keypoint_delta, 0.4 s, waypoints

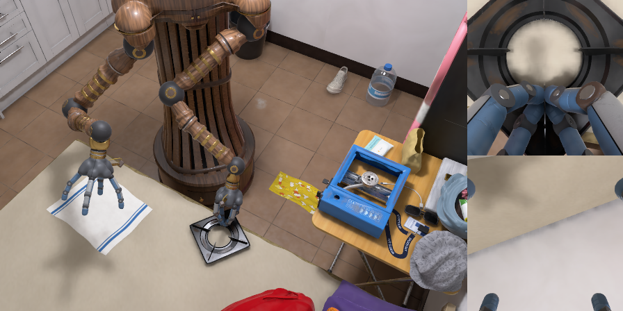R -557 1467 903, -18 77 -61, 4 -62 -78, 195, tips 0 -110 179, 109 0 179, 0 109 179, -109 0 179. L -51 1778 981, -19 85 -50, -87 -38 -31, 2, tips 0 11 178, 11 -1 178, 1 -11 178, -10 1 177. Camera 1810, 0 79 61, 100 0 0

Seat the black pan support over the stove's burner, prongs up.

R500500500 L500433499503502503495499500t500479486i470502479m499531478r529499479
